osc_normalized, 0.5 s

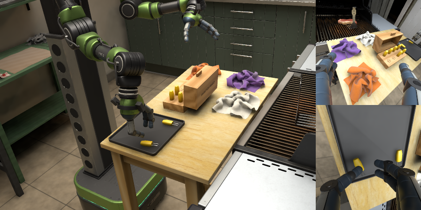R 609 -414 62, 7 31 -95, -1 95 31, 24, tips 0 -21 145, 12 20 146, -12 20 146. L 547 141 177, 67 -55 -50, -58 -81 12, 126, tips 0 75 145, 12 -74 147, -12 -74 147. Base. Camera 1203 -1117 687, -52 69 -51, 83 54 -11

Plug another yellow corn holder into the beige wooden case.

[0.063, -0.048, -0.108, -0.378, 0.046, 0.258, 0.62, 0.000, 0.000, 0.000, 0.000, 0.000, 0.000, 0.000, 0.000, 0.000, 0.000, 0.000, 0.000, 0.000, 0.000, 0.000, -1.00, 0.000, 0.000, 0.000, 0.000, 0.000, 0.000, 0.000, 0.000, 0.000, 0.000, 0.000, 0.000]
